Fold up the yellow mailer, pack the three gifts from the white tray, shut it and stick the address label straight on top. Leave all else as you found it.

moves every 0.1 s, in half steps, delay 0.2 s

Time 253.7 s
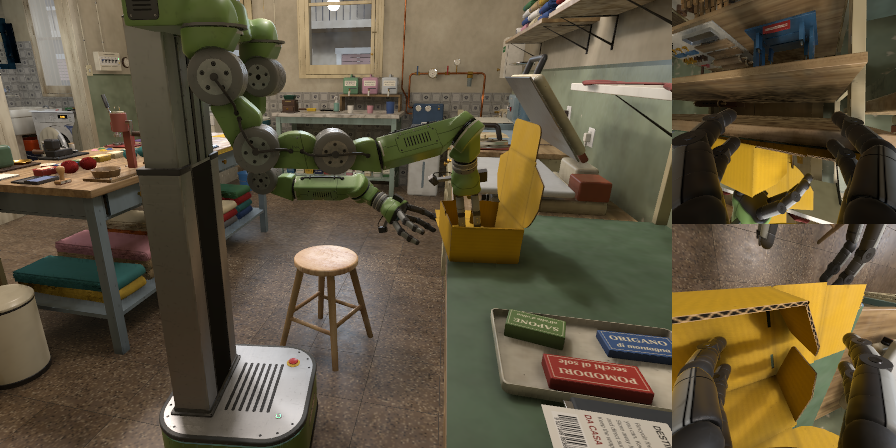C519 R586590522522591536510461592126t518427647i518574647m482574646r482426647e496542493 L563609543577537448556500583107t519561647i518439647m482439647r482561647e440579586

Rt501497499 L504500498
hold
Rt500496499 L504500498
hold
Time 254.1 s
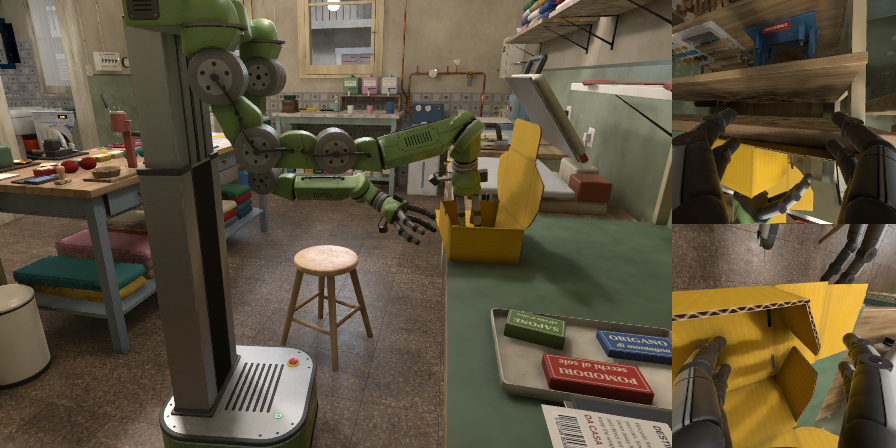C519 R586590522522591536510461592126t519428647i518574647m482574646r482426647e496542493 L564609542577537448556500583107t519561647i518439647m482439647r482561647e440579586

hold
Rt500496499
Ri500499499m500498499
Ri500487504m500487504
Rt500496499i500483505m500483505
Ri500483504m500483504
Ri500483503m500483503
Ri500483502m500483502
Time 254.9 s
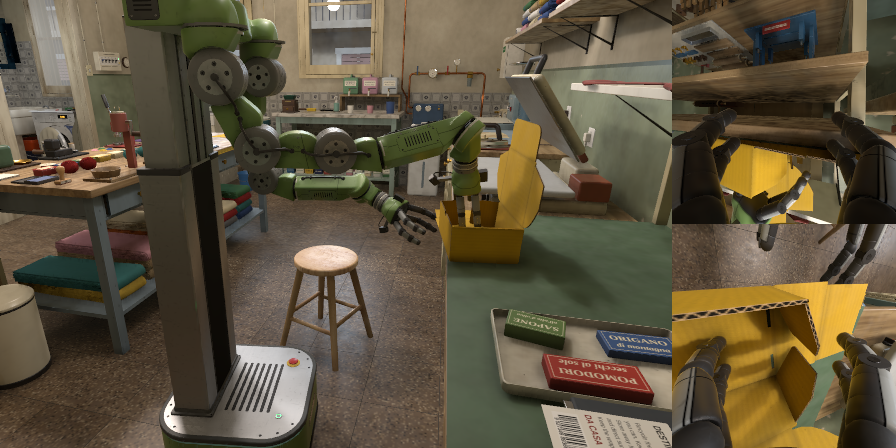C519 R586590523522591536510461592122t518427647i518565649m482565649r482426647e496542493 L564609542577537448556500583107t519561647i518439647m482439647r482561647e440579586

Ri500483501m500483501
Ri500483500m500483500
Ri500483499m500483499
Ri500483498m500483498
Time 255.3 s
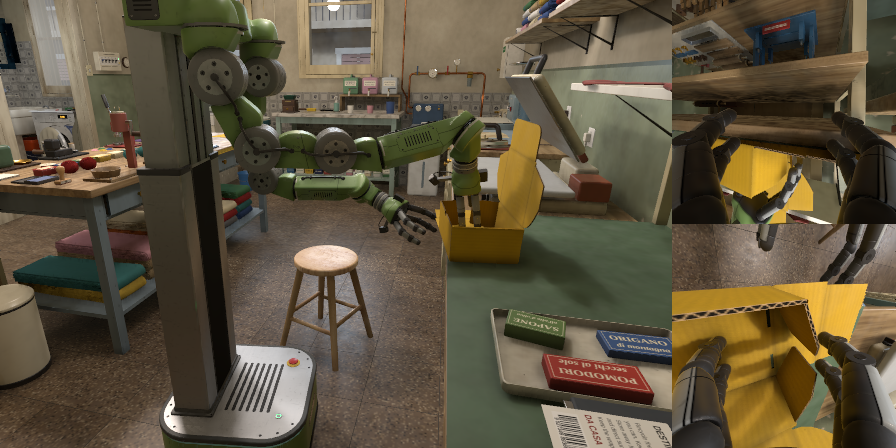C519 R586590523522591536510461592098t518427647i518542652m482542652r482426647e496542493 L564609542577537448556500583107t519561647i518439647m482439647r482561647e440579586

Ri500484497m500484497
Ri500484497m500484497
Ri500485496m500485496
Ri500488497m500486496
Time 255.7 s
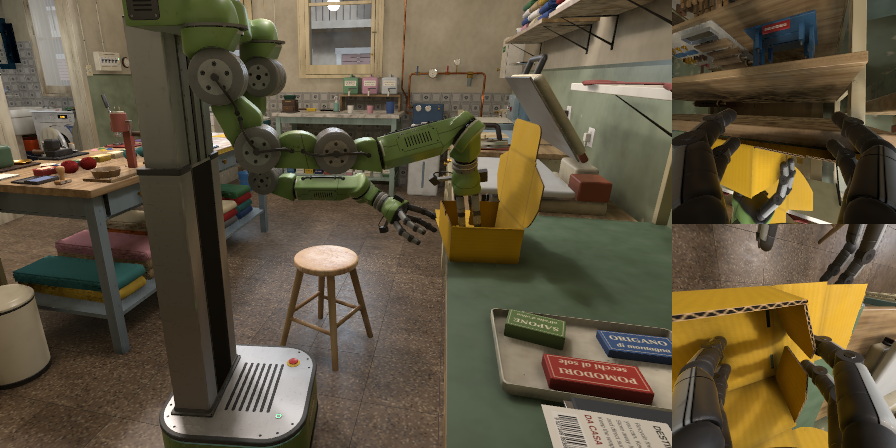C519 R586590523522591536510461592081t518427647i518524651m482525651r482426647e496542493 L564609542577537448556500583107t519561647i518439647m482439647r482561647e440579586

Ri500487496m500486495
Ri500487495m500487495
Ri500487495m500488496
Rm500493498
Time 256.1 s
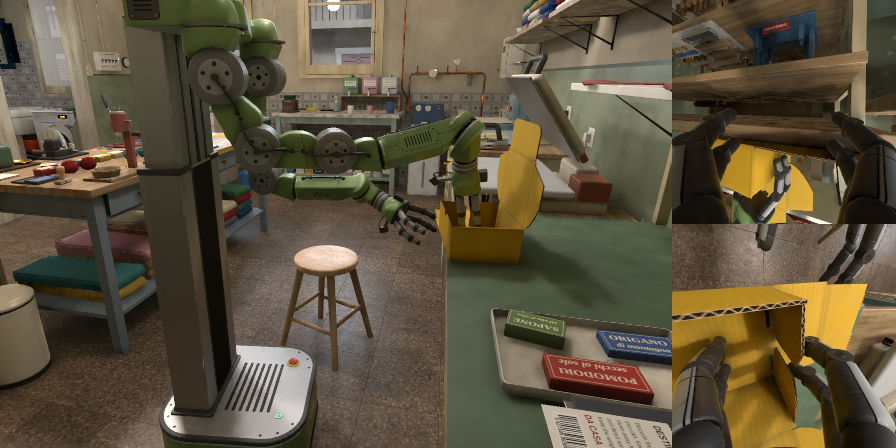C519 R586590523522591536510461592065t518427647i518508646m482506646r482426647e496542493 L564609542577537448556500583107t519561647i518439647m482439647r482561647e440579586

Ri500499500m500501502
Ri500508503m500510505
Ri500501498m500501498
Rm500498497
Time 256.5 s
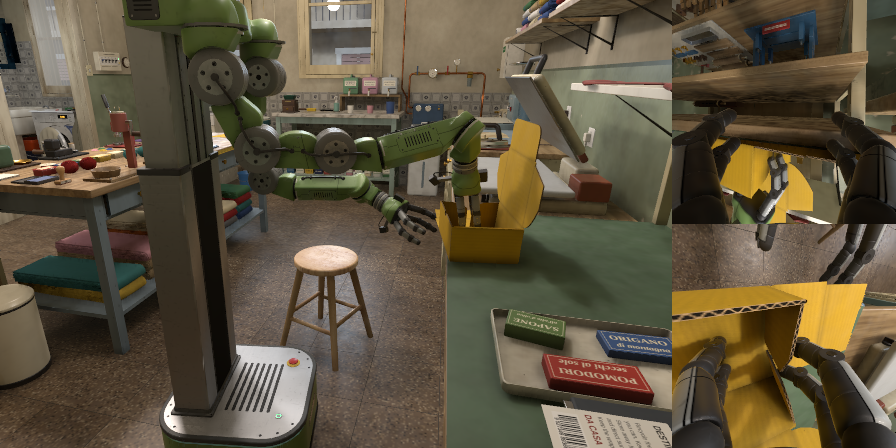C519 R586590523522591536510461592057t518427647i518500644m482501645r482426647e496542493 L564609542577537448556500583107t519561647i518439647m482439647r482561647e440579586

Ri500494496m500494496
Ri500491494m500491494
Ri500488492m500489493
Ri500488492m500488492
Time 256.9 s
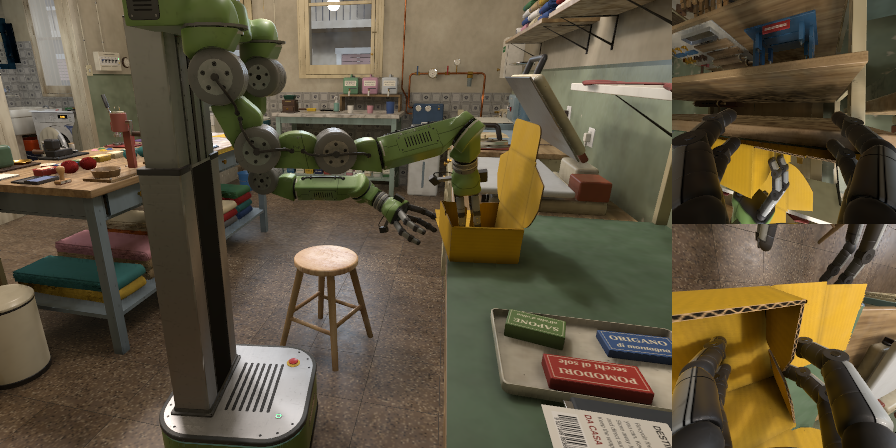C519 R586590523522591536510461592057t518427647i518500642m482501643r482426647e496542493 L564609542577537448556500583107t519561647i518439647m482439647r482561647e440579586

Ri500490492m500490492
Ri500494494m500494494
Ri500500497m500499497
hold
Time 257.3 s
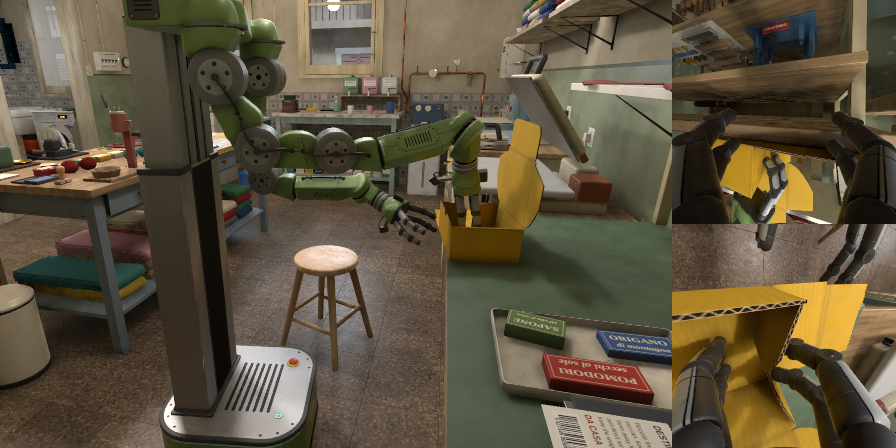C519 R586590523522591536510461592045t518427647i518488633m482489635r482426647e496542493 L564609542577537448556500583107t519561647i518439647m482439647r482561647e440579586

hold
hold
hold
L501490491502502501500
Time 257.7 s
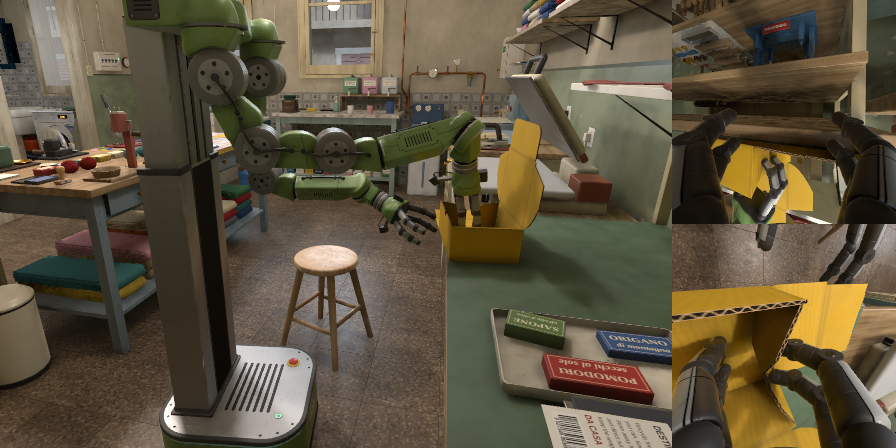C519 R586590523522591536510461592046t518427647i518490632m482490633r482426647e496542493 L564609542577537448556500583107t519561647i518439647m482439647r482561647e440579586

L503476485502506504500
L505468482504506505500
L504468483504508505500
L504470483506510506500
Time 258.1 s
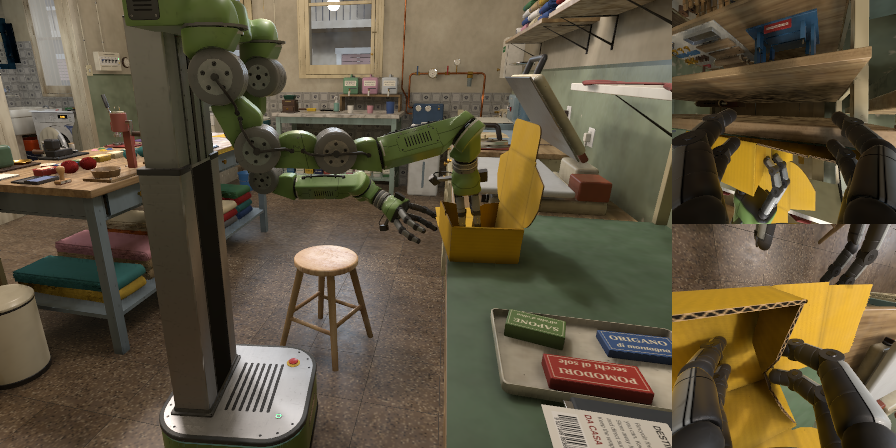C519 R586590523522591536510461592047t518427647i518490632m482490633r482426647e496542493 L564607541576538447557500582107t519561647i518439647m482439647r482561647e441578586

L504468486506512506500r500499500
L504466486507512507500
L504466486507512507500
L506468480509510508500r500499500
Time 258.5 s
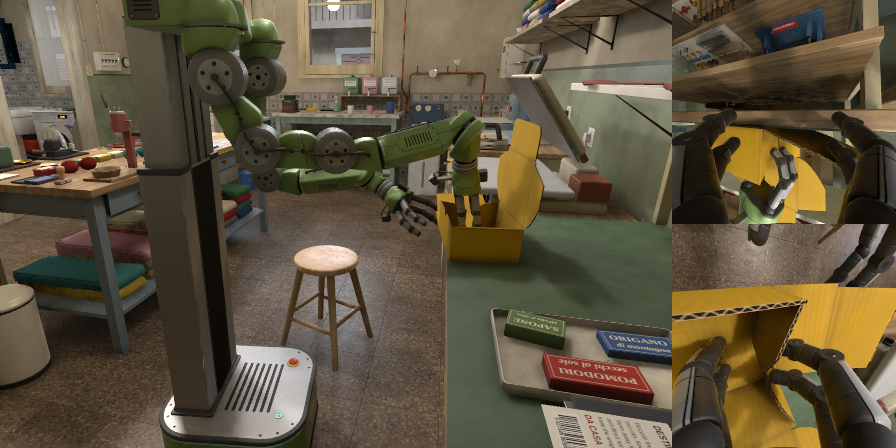C519 R586590523522591536510461592047t518427647i518490632m482490633r482426647e496542493 L564600538571543444562500578107t519561647i518439647m482439647r482562647e444577585

L508472474509506511500
L506474470511504512500
L506476470511504512500
L505478467511500509500r500498500
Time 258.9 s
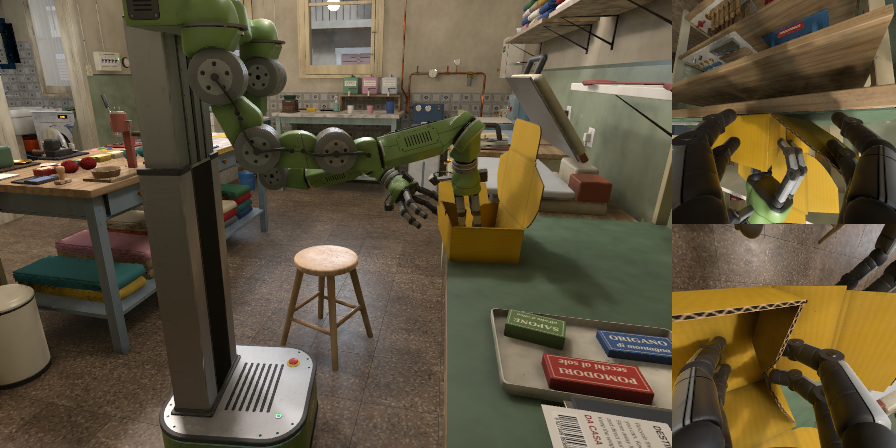C519 R586590523522591536510461592047t518427647i518490632m482490633r482426647e496542493 L565594534564551442567500574107t519561647i518439647m482439647r482561647e451574584

L506482463509498508500
L504484462507496507500
L505484460507496507500m500501499
L505490460506494509500
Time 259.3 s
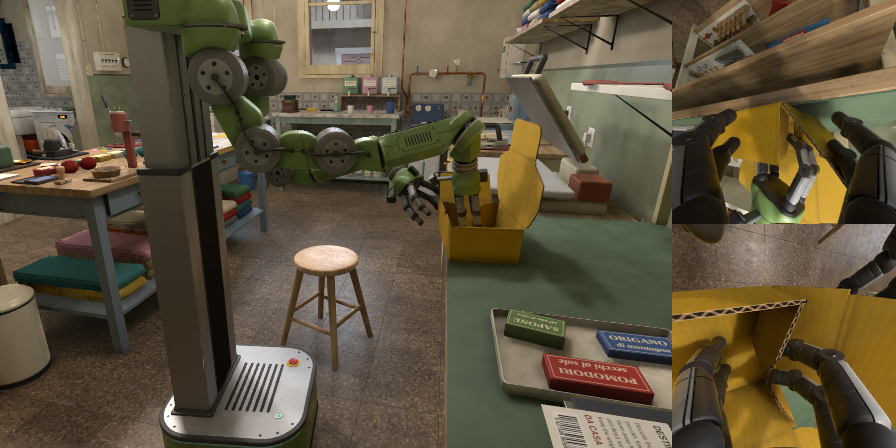C519 R586590523522591536510461592047t518427647i518490632m482490633r482426647e496542493 L566590528561559446566500575107t519561647i518439647m482439647r482562646e456571582

L505496467506494509500
L504512508504502505500
L503530553502510501500r500497501
L496542579499514497500
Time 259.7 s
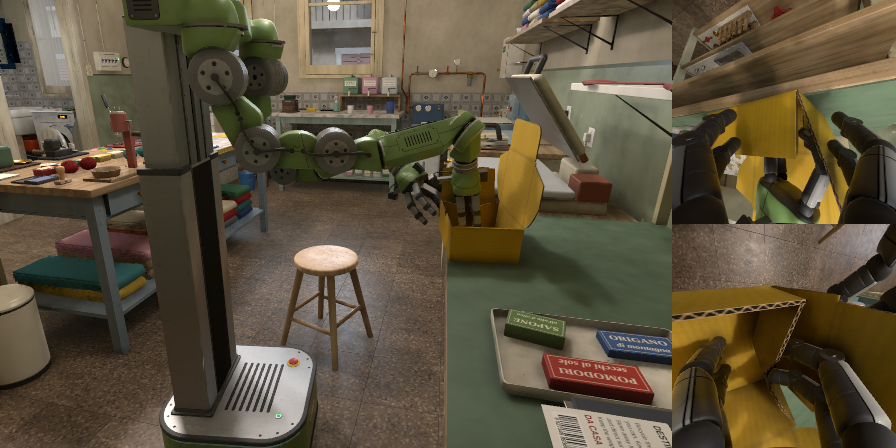C519 R586590523522591536510461592047t518427647i518490632m482490633r482426647e496542493 L566588522560563451563500578107t519561647i518439647m482440646r482562646e460569579

L487542573496514495500r500497501
L489528545496510495500r500499500
Lr500501500
Lr500502500
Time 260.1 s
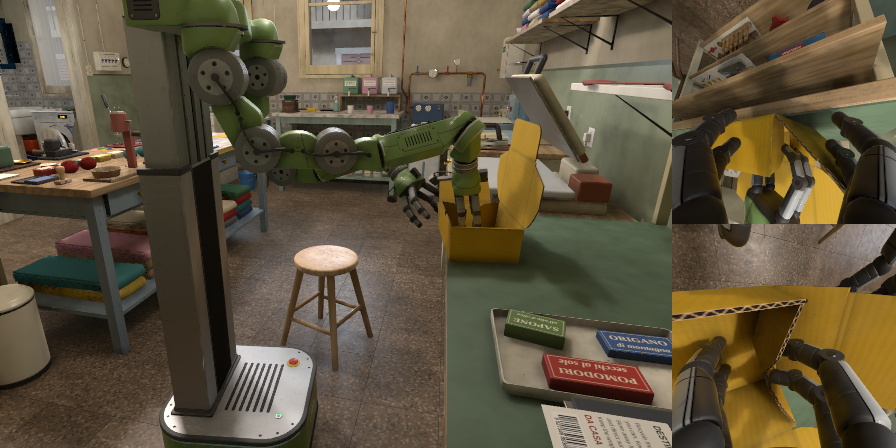C519 R586590523522591536510461592047t518427647i518490632m482490633r482426647e496542493 L565594535557562446569500572107t519561647i518439647m482440646r482559647e456572583

hold
hold
hold
Rt501500500i500511508m500512508
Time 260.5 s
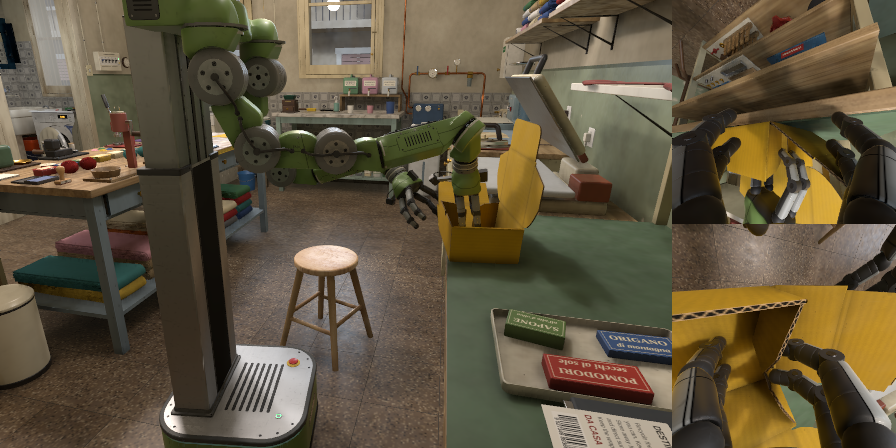C519 R586590523522591536510461592047t518427647i518490632m482490633r482426647e496542493 L565596537556561444570500571107t519561647i518439647m482440646r482561647e455572584

Rt500501500i500513508m500513508
Rt500499500i500513508m500513508
Rt500499500i500514507m500514507
Ri500512506m500513506
Ri500506504m500506504
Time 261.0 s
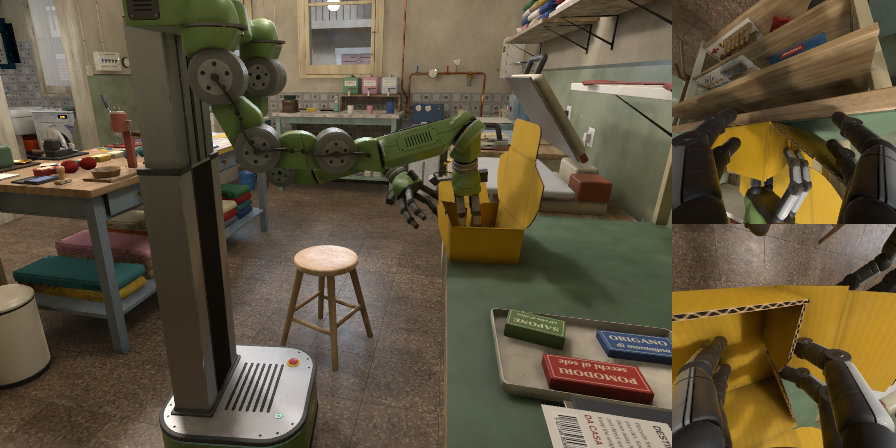C519 R586590522522591536510461592059t518428648i518503641m482503642r482426647e496542493 L565596537556561444570500571107t519561647i518439647m482440646r482561647e455572584

Ri500500502m500500502
Ri500497501m500496501
Ri500496500m500495500
Ri500494500m500492499
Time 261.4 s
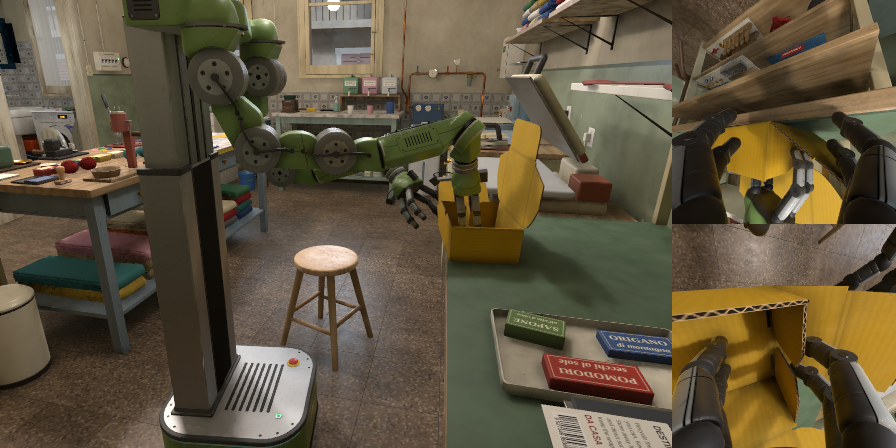C519 R586590523522591536510461592068t518428648i518512646m482513647r482426647e496542493 L565596537556561444570500571107t519561647i518439647m482440646r482561647e455572584

Ri500492499m500491498
Ri500492499m500492498
Ri500494498
Ri500498498m500501499
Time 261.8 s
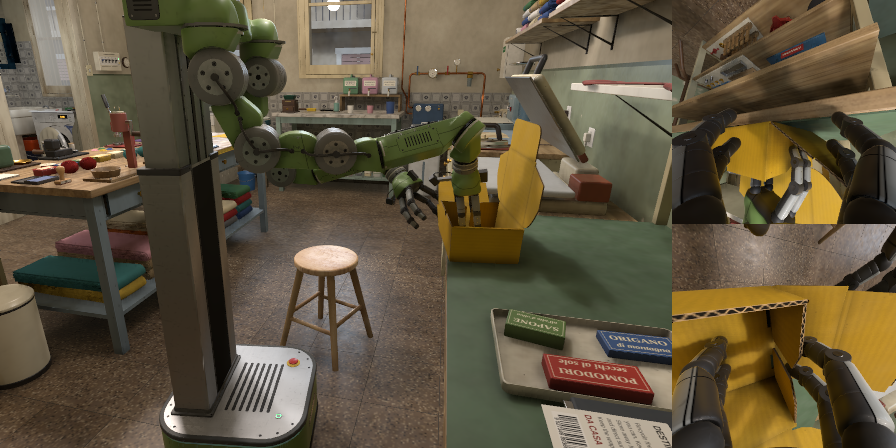C519 R586590523522591536510461592062t518428648i518506647m482505647r482426647e496542493 L565596537556561444570500571107t519561647i518439647m482440646r482561647e455572584

Ri500503499m500507501
R497520498t500510499i500502501m500501501r500505500 L498500499502498501500t500495500i500503500m500505501r500496500
R502506497t500517499i500503502m500501501r500510500 L494498501502492504500t500490500i500508500m500511501r500491500
R508490498510502499500t500520499i500502501m500499500r500511500 L491496503504486505500t500489500i500510500m500513501r500489500
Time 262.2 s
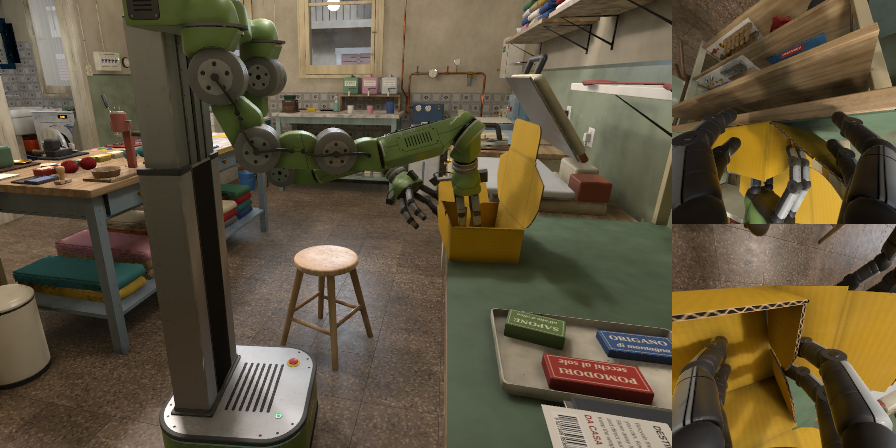C519 R586590523522591536510461592059t518428648i518503645m482505646r482426647e496542493 L565596537556561444570500571107t519561647i518439647m482440646r482561647e455572584

R506474502t500521500r500511499 L487494506504484505500t500492500i500510500m500511500r500489500
R499460502t500517500i500501500r500511500 L483492508504484505500t500495500i500510500m500510500r500489500
R494454501507500497500t500515500r500511500 L481492507504484505500t500496500i500511500m500511500r500489500
R497448498507500497500t500512500r500512500 L487490513501484506500t500495500i500511500m500511500r500488500
